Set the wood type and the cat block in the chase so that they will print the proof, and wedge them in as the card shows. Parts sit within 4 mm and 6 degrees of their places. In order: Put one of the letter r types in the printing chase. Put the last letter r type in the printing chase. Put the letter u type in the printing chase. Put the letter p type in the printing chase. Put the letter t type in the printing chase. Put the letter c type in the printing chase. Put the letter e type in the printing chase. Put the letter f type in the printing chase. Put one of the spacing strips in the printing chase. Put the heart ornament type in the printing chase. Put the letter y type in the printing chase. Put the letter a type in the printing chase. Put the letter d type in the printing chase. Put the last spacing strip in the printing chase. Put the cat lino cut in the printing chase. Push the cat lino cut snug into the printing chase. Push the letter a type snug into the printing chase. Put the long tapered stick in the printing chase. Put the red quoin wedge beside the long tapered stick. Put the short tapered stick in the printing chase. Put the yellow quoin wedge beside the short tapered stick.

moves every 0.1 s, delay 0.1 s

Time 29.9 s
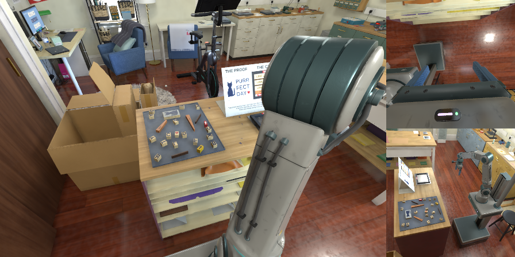C541 R600615348500600501596499528110e537522298

hold
B500500497
B500500489
B500500477
B501500464
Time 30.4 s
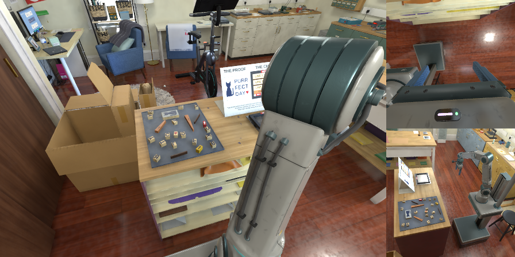C541 R600615348500600501596499528110e537522298

R501500499 B501500453
B501500444
B500500436
B501500429
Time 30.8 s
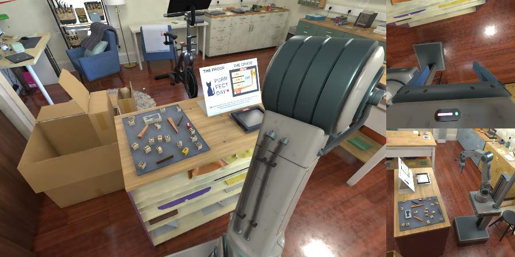C541 R600615348500600501596499528110e536522298

B501500423
R501500500 B501500419
B501500416
B501500415
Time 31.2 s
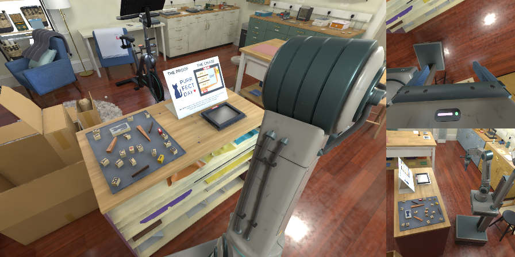C541 R601615348500600501596499528110e536522298

B501500416
B501500419
B501500423
B501500429
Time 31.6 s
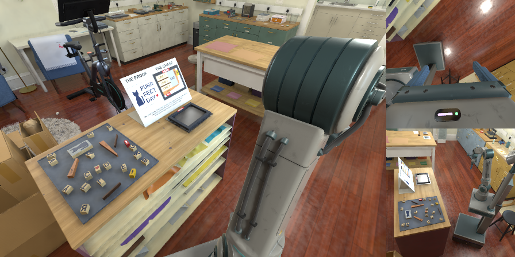C541 R601615348500600501596500528110e536522298

B501500437
R499500500 B501500446
B500500456
B500500466
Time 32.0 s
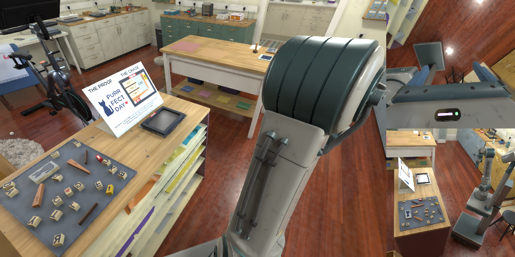C541 R601615348500600501596500528110e537522298

B500500478
R499500501 B501500490
B502500502
B506500514
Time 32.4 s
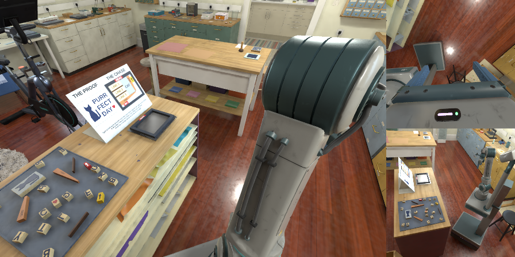C541 R600615348500600501596500528110e537522298

B512500526
R499500501 B518501538
B523501548
R499500501 B527501558
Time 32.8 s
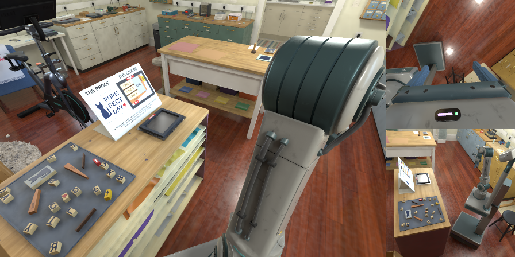C541 R600615348500600501596500528110e537522298

B531502565
R499500501 B535502573
B537503577
B539503580
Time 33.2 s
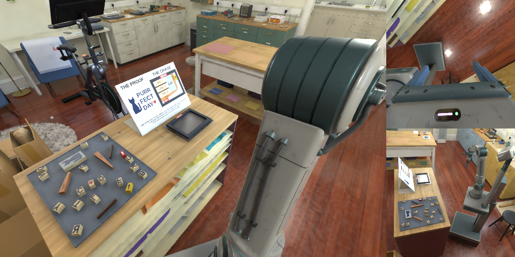C541 R600615349500600501596500528110e538522296

B540503583
B541503583
B540503583
B539503581
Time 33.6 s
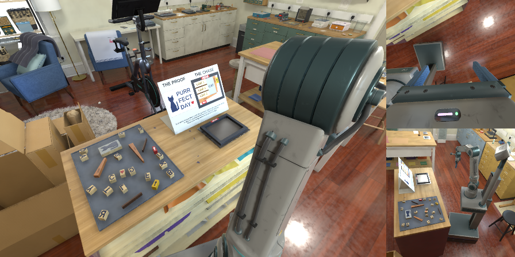C541 R600615349500600501596500528110e537522298

B536503575
B534503569
B530502561
B526502552
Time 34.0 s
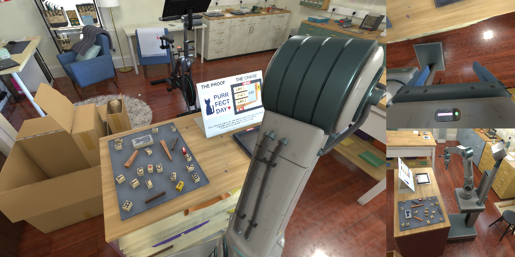C541 R600615349500600501596499528110e538522296

B521501542
B516501533
R501500499 B511501521
B505501511
